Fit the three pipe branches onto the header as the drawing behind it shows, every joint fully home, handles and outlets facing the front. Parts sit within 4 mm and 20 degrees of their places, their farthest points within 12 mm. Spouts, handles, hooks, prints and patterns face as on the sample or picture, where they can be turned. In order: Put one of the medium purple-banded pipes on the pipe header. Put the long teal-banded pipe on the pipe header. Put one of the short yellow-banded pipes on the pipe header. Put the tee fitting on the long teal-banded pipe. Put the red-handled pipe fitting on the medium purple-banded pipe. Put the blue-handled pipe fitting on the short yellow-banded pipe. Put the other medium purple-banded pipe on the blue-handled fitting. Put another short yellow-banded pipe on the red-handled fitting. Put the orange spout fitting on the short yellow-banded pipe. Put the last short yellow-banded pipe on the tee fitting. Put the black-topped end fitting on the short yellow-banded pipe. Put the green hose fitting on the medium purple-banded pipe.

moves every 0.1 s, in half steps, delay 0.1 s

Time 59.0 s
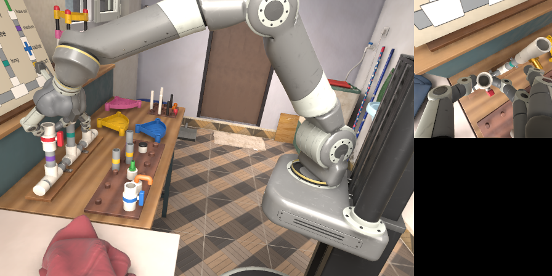C525 R407587431455582535557496582025t500477674i530595676m500525677r470595676e529492410

Re492518464
Re492518464
Re491520465
Re491520465
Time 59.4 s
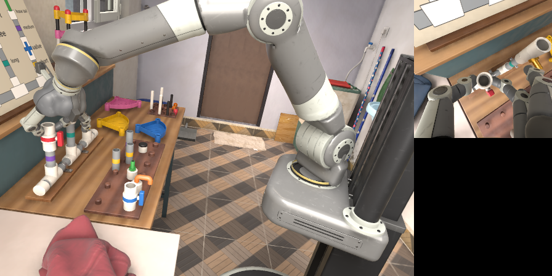C525 R407587431455582535557496582025t500477674i530595676m500525677r470595676e530494402

R502530499500502496500t500520492m500467486e491520467
R500516500t500508497m500486496e495512480
R500498500t500499500m500500501e500502496
R499494503t500498500m500501500e501500502
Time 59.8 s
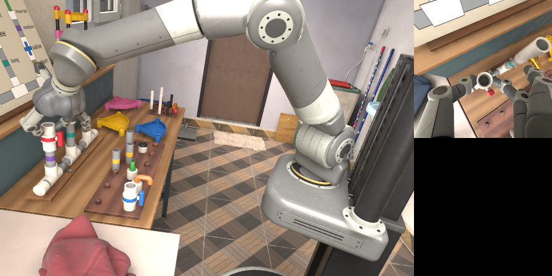C525 R408587431456582536557495582027t500476674i530595676m500526677r470595676e530496397

Rt500497500m500502500
R500496500t500497500m500503499
R502496499t500487501i500513493m500510500r500513493
R507486501i500517491r500517491
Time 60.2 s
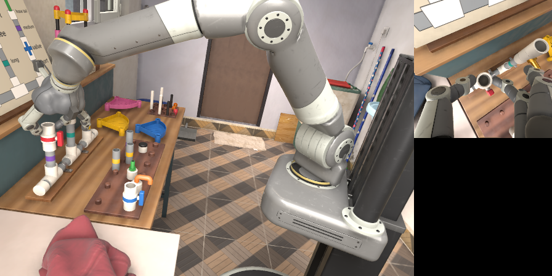C525 R407586431457583536557495582034t500473675i530595676m500530677r470595676e530496397

R517476499500498500500i500517490m500506501r500517490
R541474494500494500500i500516489r500516489
R564482486500488500500i500513490r500513490
R583504480500480500500t500498500i500510492r500510492
